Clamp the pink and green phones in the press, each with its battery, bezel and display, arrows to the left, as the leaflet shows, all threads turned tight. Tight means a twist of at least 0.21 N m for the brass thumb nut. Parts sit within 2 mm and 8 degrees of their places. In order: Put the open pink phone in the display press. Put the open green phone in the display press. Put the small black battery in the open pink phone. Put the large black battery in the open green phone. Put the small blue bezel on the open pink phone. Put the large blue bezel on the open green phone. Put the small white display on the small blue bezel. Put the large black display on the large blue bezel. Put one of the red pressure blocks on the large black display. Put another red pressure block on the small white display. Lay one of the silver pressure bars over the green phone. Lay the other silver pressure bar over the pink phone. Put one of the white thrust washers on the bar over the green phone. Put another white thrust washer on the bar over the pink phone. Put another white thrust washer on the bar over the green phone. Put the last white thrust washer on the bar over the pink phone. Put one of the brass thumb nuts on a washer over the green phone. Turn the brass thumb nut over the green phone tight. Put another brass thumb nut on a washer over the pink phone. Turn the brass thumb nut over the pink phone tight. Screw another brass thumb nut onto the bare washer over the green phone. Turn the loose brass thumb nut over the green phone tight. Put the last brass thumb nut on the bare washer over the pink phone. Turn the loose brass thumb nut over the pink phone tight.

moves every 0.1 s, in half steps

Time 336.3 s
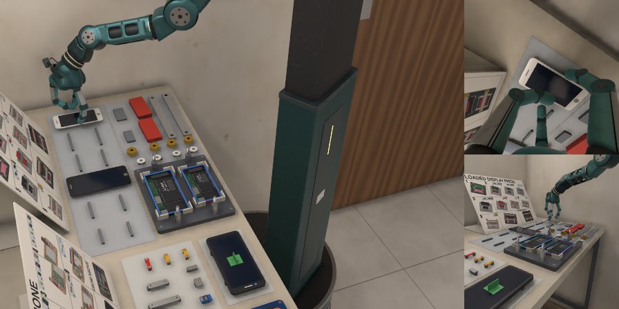C539 R385747599488599496592512537062t500515631i546526653m455526653e470667605

R500508500t500499500
R500516500t500500499
R500522500
R500526500
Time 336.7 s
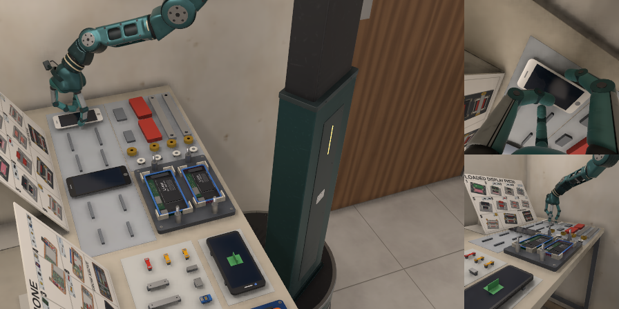C539 R386750599489599496592512537062t500515630i546526653m455526653e468665605

R500520500
R502510501t500500499
Rt500499500
Rt500499500
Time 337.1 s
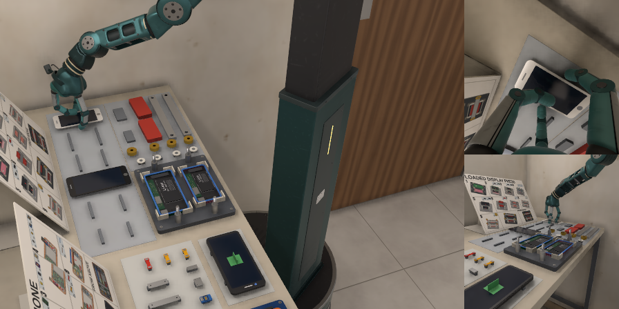C539 R385752599488599496592512537062t500514629i545526653m455526653e465664605

Rt500499500i499499500
Rt500500499i499499499
Ri493496500m507496500
Rt500501498
Ri495497500
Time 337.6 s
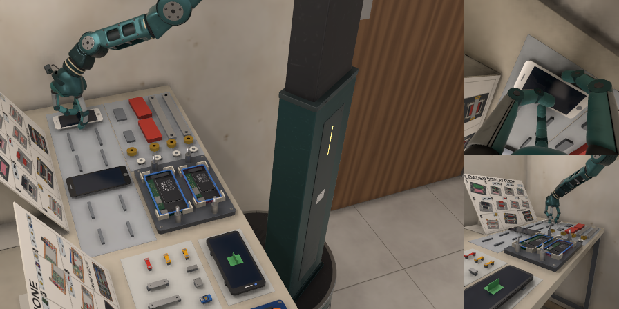C539 R386752599489599495592512537056t500515627i540523653m459524653e465664605

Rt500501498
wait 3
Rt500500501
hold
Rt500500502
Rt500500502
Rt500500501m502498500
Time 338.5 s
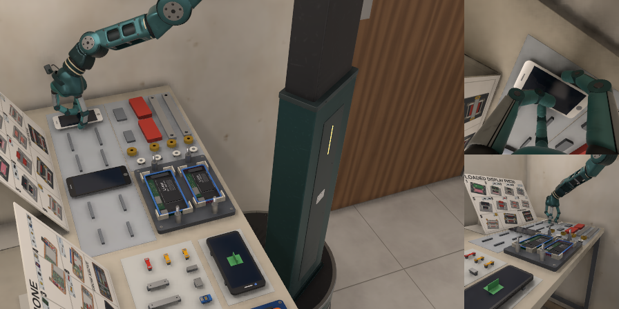C539 R386752599489599495592512537056t500515628i540523652m459524653e465664605

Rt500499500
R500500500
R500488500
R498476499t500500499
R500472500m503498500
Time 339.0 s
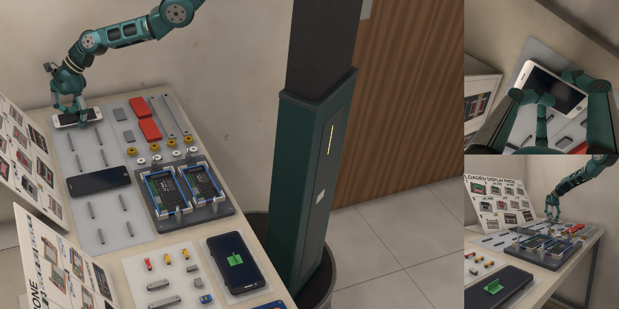C539 R385750599488599496592512537055t500514628i540523652m459524653e468666605

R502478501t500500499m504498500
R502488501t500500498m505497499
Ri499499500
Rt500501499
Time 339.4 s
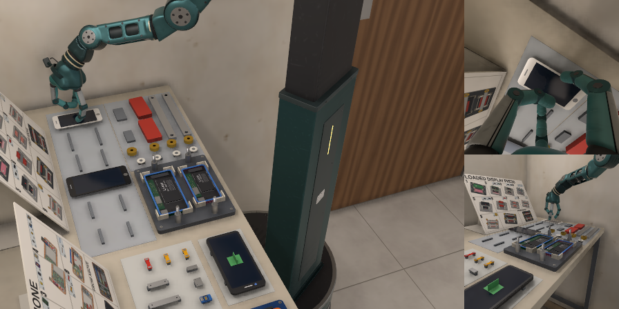C539 R386747599488599496592512537050t500515626i538522652m464521652e470667605

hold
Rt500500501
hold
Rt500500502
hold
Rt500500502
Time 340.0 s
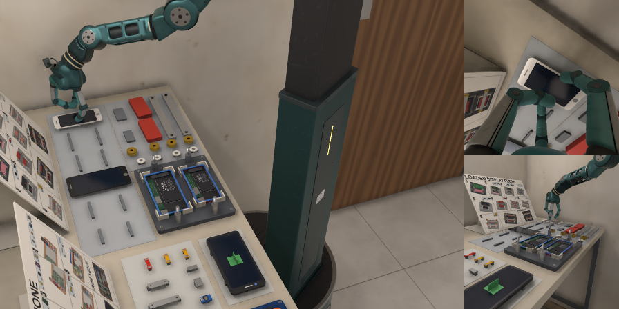C539 R386747599488599496592512537050t500515628i538522652m464521652e470667605

Rt500500501
Rt500499500i504502500m493504501
Rt500499500i506503500
Ri506504500m493504501
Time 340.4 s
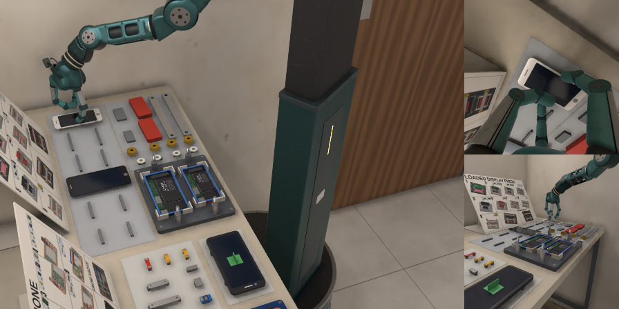C539 R386747599488599496592512537055t500514628i541523652m460523653e470667605

Rt500500499m495503500
hold
hold
Rt500501498
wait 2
